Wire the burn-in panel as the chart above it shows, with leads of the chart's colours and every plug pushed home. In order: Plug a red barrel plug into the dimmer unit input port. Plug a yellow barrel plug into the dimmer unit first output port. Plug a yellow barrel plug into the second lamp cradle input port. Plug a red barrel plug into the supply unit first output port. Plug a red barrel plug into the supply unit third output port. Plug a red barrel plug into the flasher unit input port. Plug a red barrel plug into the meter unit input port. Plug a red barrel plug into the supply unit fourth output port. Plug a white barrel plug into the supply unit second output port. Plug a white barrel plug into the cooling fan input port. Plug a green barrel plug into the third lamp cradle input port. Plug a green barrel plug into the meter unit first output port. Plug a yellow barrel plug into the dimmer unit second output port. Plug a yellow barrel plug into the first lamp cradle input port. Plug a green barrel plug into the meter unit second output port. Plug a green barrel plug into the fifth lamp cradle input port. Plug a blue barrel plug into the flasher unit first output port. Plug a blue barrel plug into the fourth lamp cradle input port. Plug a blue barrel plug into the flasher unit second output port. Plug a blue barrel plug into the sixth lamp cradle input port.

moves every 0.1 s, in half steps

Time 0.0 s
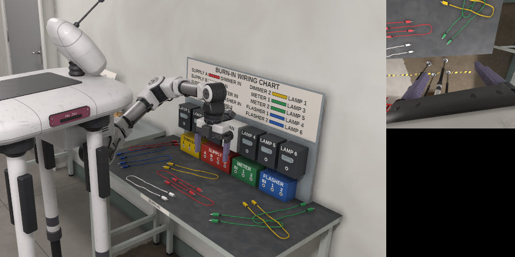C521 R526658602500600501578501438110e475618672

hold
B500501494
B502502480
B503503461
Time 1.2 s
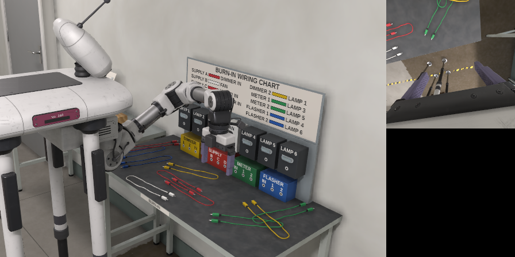C521 R530658578500600501566501424110e493618657

hold
hold
E512493
E532480
E549470
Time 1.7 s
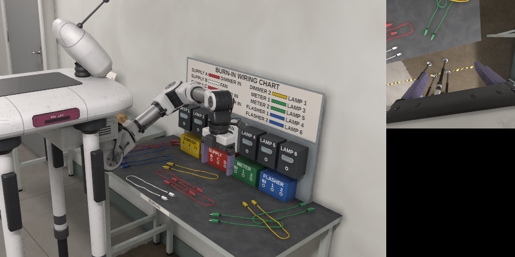C521 R530658578500600501565501424110e493618657

E547471
hold
hold
hold
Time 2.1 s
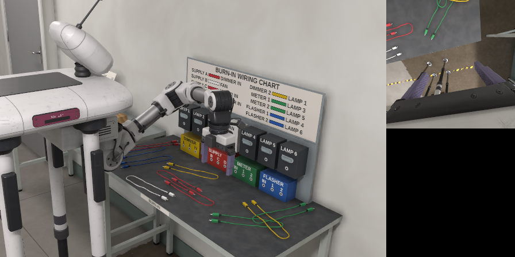C521 R530658578500600501565501424110e493618657

hold
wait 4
R498502499497498500500
R494506495492494504500
R491510489486488507500e493506515
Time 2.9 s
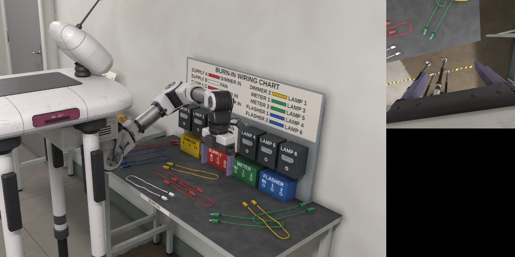C521 R530658578499600498567499425110e493619658

R488514487481484510500e489506519
R484514481476478513500e485508524
R480514478470472517500e483516533
R478512473466466521500e479520537
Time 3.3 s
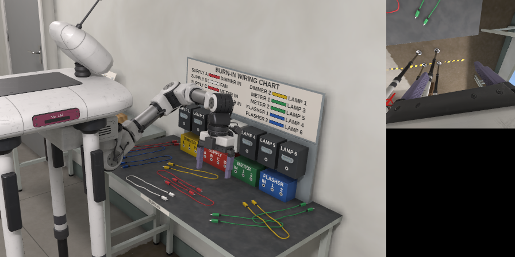C521 R527661574492598482577494437110e490621663

R476506469460460526500e474522543
R479496466454452532500e468526547
R482486466451446537500e463528550
R486474467448440543500e458532553
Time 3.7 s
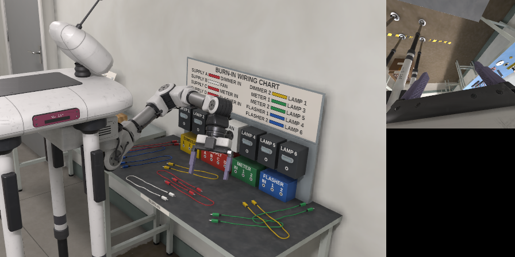C521 R522661567485585450594497466110e484625671

R496460471446436549500e451532555
R508448478442430556500e445536556
R523438491438426561500e438538555
R538428508435424568500e432540555
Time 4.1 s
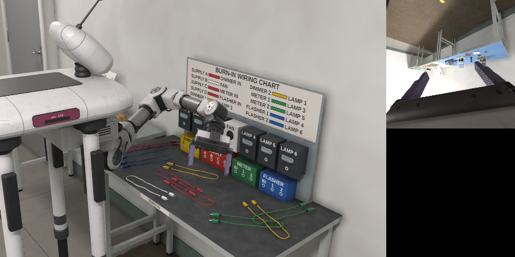C521 R523652563492554416596528508110e473632682

R554424530432422574500e426542553
R568428552429420578500e423546548
R579438580426420581500e414546546
R583452607423422585500
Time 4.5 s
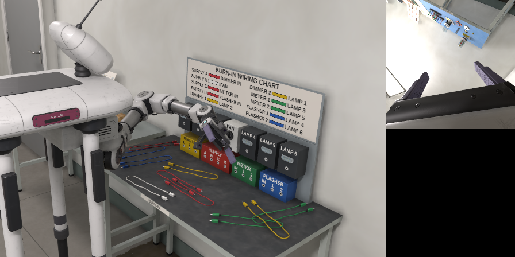C521 R536637572526512404555580525110e458640692

R583470631421422585500
R575494650418424585500
R564520666415424582500
R546546675414426580500
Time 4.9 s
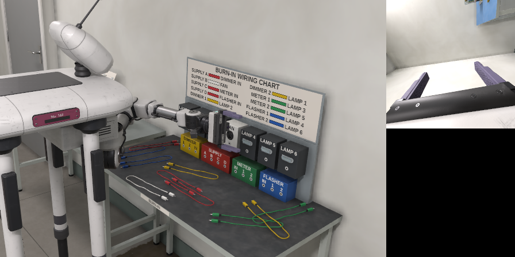C521 R551635601572492431495599484110e439649697

R525570675416428575500
R499590669418430572500
R476608658421430569500e409532496
R458620643427430564500e417524493
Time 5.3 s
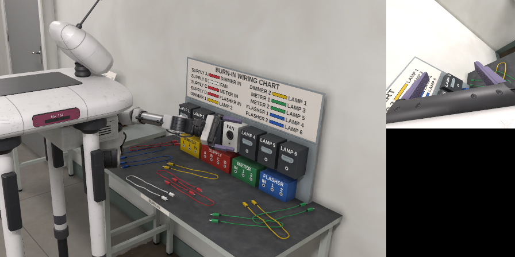C521 R552652635596508475475561425110e420658698

R447626631434432559500
R440628617445434556500
R434626606453438552500
R428618591460440550500
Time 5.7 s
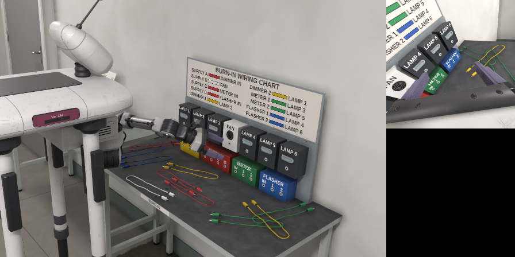C521 R540677659591542508501518402110e408662696

R421606578467444545500
R419592562474450541500
R419578549477456536500
R427564537481462531500
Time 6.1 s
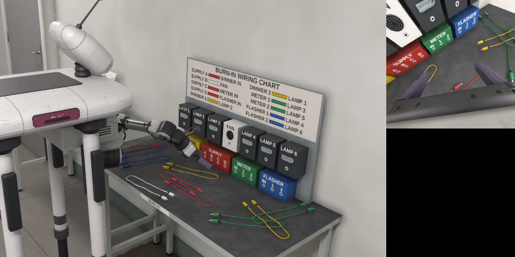C521 R523696672569568525533501406110e401662694

R436552530485466527500
R448540521490474521500
R459528515493480515500
R472516508495488512500
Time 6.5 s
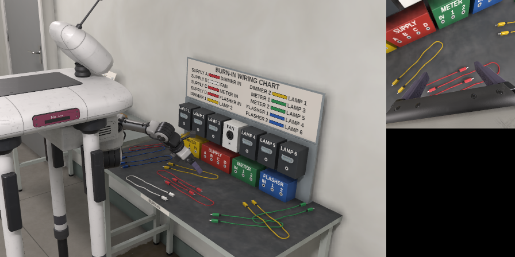C521 R512705676552580530551500414110e398661693

R486508504498494506500
hold
hold
hold
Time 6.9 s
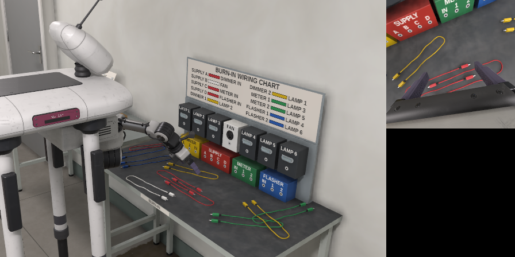C521 R510706677549581531553500415110e398661693

R497502519500500500460
R492504543500502500460
R485506571499502502460
R480506588499504502500
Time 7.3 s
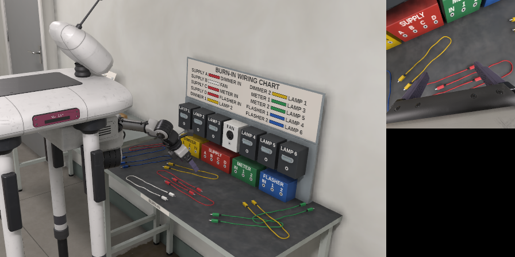C521 R508707687549582530552500415102e393662691

R479508603500504500500
R477510611501504498460e457512477
R476510616500504500460e470508483
R476506616500504500460e479504488
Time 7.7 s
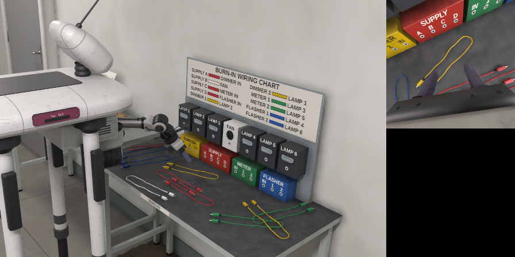C521 R503709709550582528549500413056e385664686

R477504614500504500461e490504494
R476500616e493504496
R474500614501504498500e500506500
R474498614501504498500
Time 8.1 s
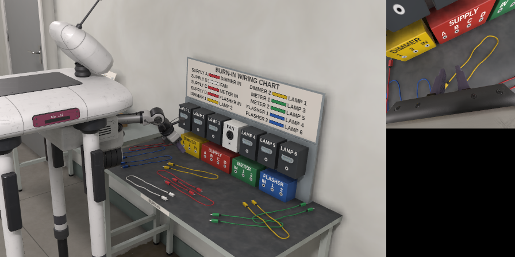C521 R498709732551581527547500412024e384665685

R474500614500504500500
R477500614500504500500
R479500615500504500500e533508517
R479500615500504500500e539504519
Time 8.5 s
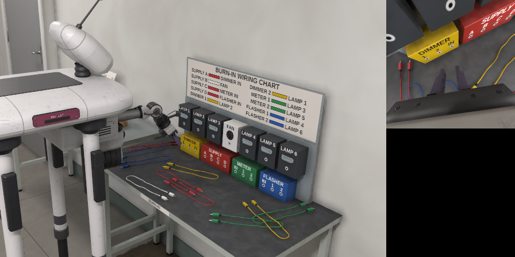C521 R493709755552582525544499410024e389668688

R479498615502504501500e547502522
R477502614502504501500e557506525
R479506615501504498500e569504527
R480516611
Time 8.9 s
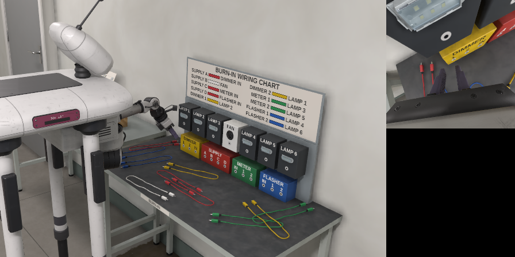C521 R488710778553581523541499409024e400669693

R484530596500502500500
R490542578502502501500
R497546553
R501538533
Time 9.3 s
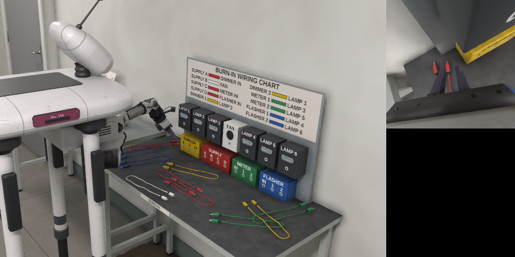C521 R486718792553582522540499408024e416672697

R503522515
hold
hold
hold
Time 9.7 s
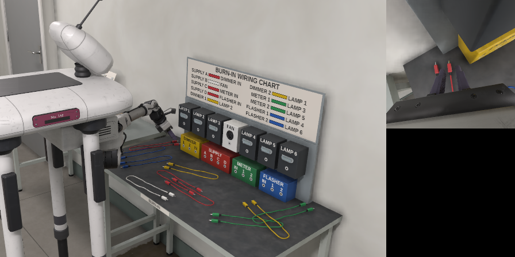C521 R486720794553582523540500408024e419673697

R505514510500508500500
R507530516501512498500
R511538512501510498500
R506532505500504500500
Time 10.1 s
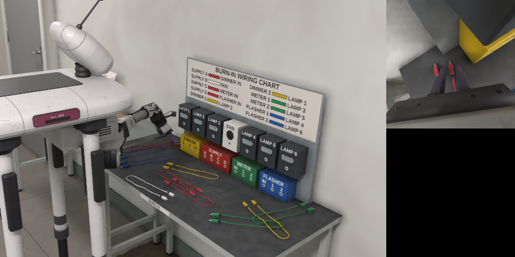C521 R488725796555581520534500406024e427674698

R504520501
R502514501
hold
hold
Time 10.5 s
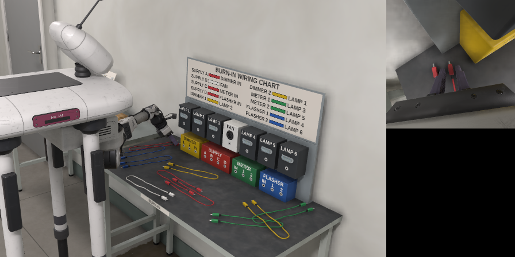C521 R488728796555581520534500406024e430675698

R500500500
hold
hold
R500500500500500500476
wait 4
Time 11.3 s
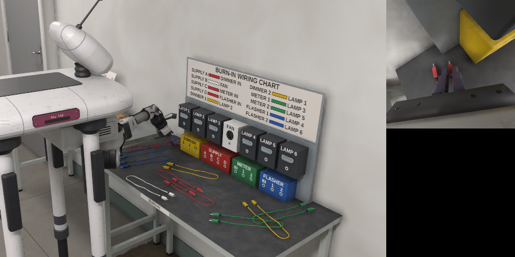C521 R488728796555581520534500406010e430675698

hold
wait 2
R498490499
R497472497
R488448492500498500500
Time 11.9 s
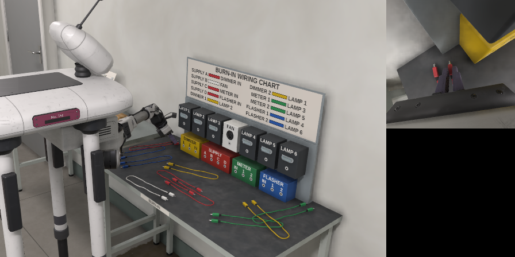C521 R488726796555581520534500406010e429675698

R477432481500496500500e423476495
R459434465500490500500e387478488
R444452445500488500500e364484475
R445468425500484500500e361494464
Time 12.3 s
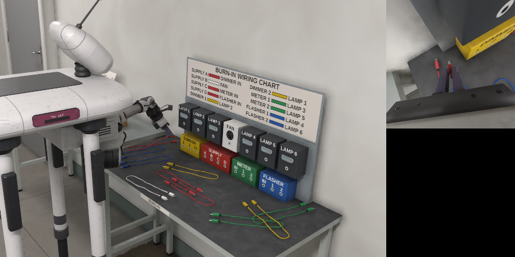C521 R481713789553581524540501408010e408671696

R464474409498484499500
R490476397497484500500
R510476396497484500500
R521484395499484502500e441474468
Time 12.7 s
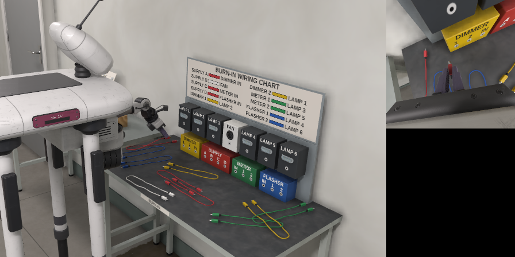C521 R477708770550581530551500414010e387669687

R527494394500484500500e451474472
R535508396500484500500
R543524403498482499500
R556538421498484499500
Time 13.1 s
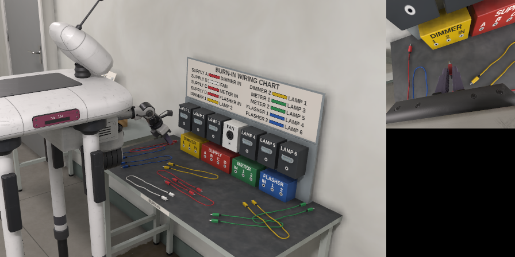C521 R484709749546581536560500420010e380665683

R567552449500486500500
R574554484500490500500e558520533
R571544518e568512537
R560528535500498500500
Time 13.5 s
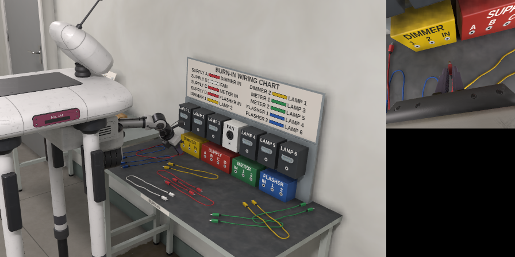C521 R498719745544581539566500425010e389669688

R544516535
R528508523
R512502513
hold
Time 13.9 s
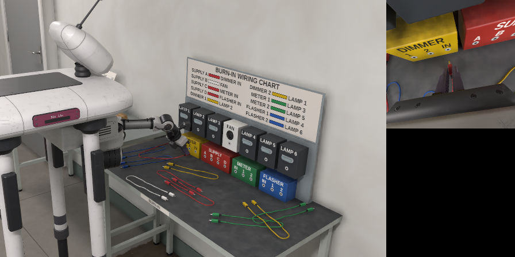C521 R504721750544581539566500425010e397670692

R500500500
hold
R502500501
R512498508
R524494515
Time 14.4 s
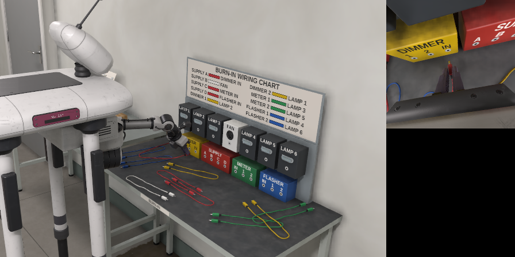C521 R505721750544581539566500425010e397670692

R527496518
R523498517
R520498517
R521498518e526494509
